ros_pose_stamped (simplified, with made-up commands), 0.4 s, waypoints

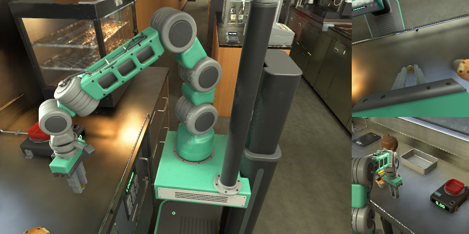R 407 233 936, 0 0 -100, 0 100 0, 24. Camera 49 654 1517, 10 -82 -57, -99 -12 0
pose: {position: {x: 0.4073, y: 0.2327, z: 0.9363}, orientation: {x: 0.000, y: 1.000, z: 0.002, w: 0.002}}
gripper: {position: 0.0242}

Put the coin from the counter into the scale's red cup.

pose: {position: {x: 0.4547, y: 0.1913, z: 0.9985}, orientation: {x: 0.000, y: 1.000, z: 0.000, w: 0.000}}
gripper: {position: 0.0175}
